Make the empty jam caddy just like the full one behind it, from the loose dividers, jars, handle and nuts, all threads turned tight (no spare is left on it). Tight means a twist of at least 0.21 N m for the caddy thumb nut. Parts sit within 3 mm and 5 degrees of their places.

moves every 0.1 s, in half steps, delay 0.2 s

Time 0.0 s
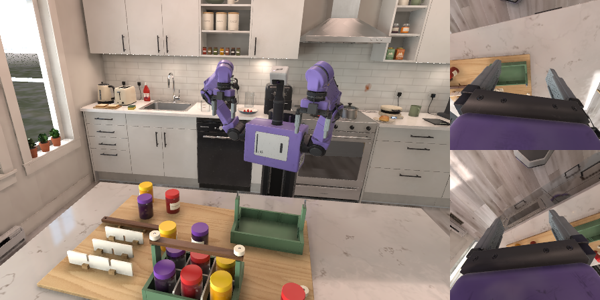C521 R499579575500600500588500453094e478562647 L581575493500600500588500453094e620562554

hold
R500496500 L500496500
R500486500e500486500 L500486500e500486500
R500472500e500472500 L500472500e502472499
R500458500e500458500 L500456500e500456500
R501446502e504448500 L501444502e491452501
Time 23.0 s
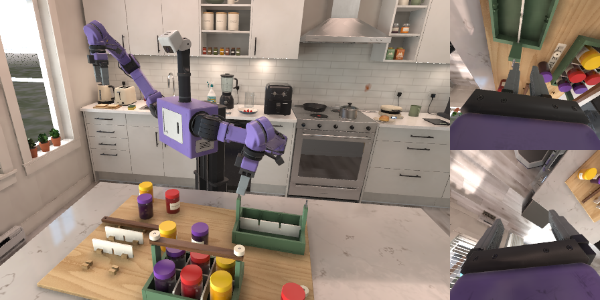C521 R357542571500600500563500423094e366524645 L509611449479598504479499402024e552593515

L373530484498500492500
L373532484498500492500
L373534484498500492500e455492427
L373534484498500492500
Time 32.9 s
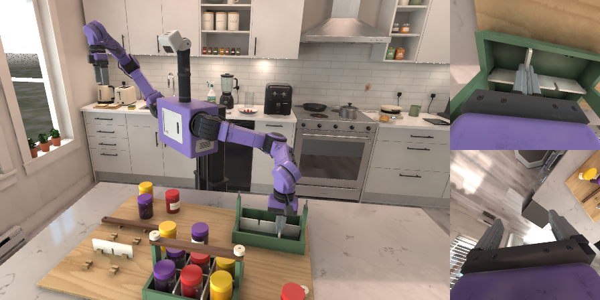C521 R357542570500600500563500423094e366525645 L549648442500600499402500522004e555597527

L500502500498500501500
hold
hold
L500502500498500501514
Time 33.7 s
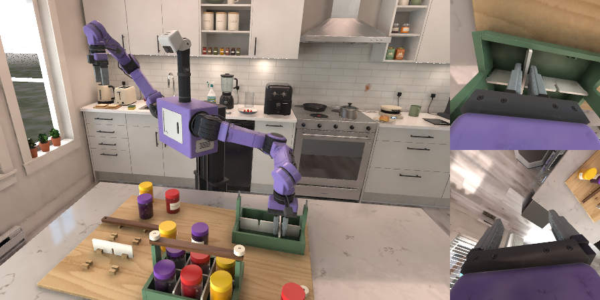C521 R357542570500600500563500423094e366525645 L549648442499600499403500522018e555597527

L498474501
L496452500500498500500
L475438496500490500500
L449438492500482500500
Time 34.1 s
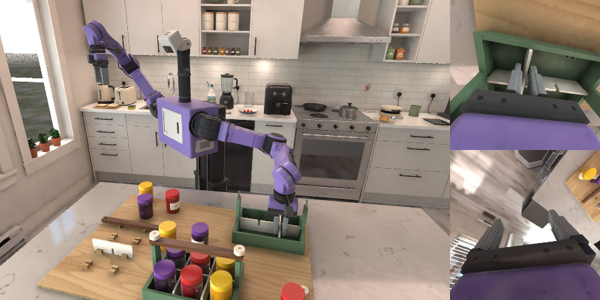C521 R357542570500600500563500423094e366525645 L549646442499600498402500522018e555596527

L416450486502472499500
L391466482502464499506
L375478480500458500500
L371482480500456500500
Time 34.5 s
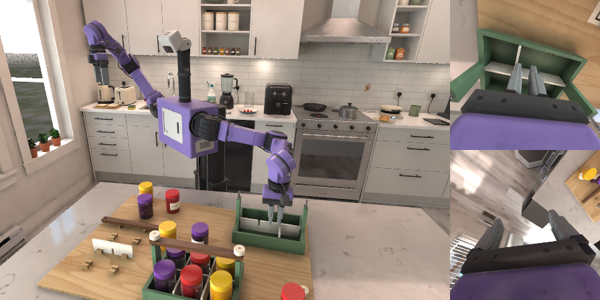C521 R357542571500600500563500423094e366525645 L539636441500600498400500510018e554593522

L369480481500454500500
L369480481501454502500
L368480479501454502500
L368484479501456502500
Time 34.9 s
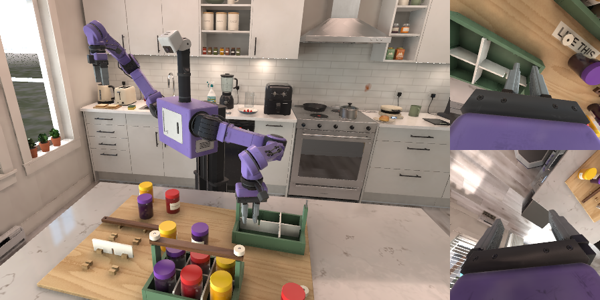C521 R357542570500600500563500423094e366525645 L516632437501600498402500482024e550595510

L368488479500456500500
L369494481500456500500
L369496481501454502500
L368498479501454502500
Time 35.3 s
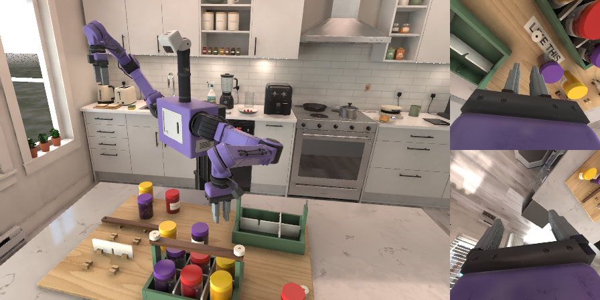C521 R357542570500600500563500423094e366525645 L492630433501600499410501456024e542594495

L368498479499454503500
L368500479498454501500
L368500479498454501500
L368502479499454503500
